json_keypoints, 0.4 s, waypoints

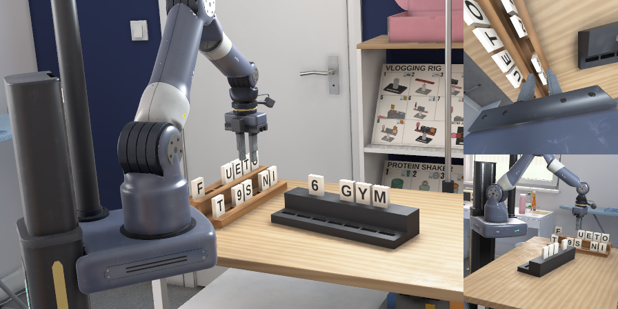R 413 364 947, -1 0 -100, 52 -85 0, 26. Base. Camera -296 -1511 1472, 32 91 -25, 93 -35 -7
{"arm": {"points": [414.2, 364.5, 1067.0, 401.4, 383.6, 946.9, 425.5, 344.2, 947.0]}, "base": [0.0, 0.0, 0.000]}

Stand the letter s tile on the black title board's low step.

{"arm": {"points": [406.0, 375.8, 1061.0, 390.9, 393.9, 941.1, 419.2, 357.3, 940.9]}, "base": [0.0, 0.2, 0.000]}
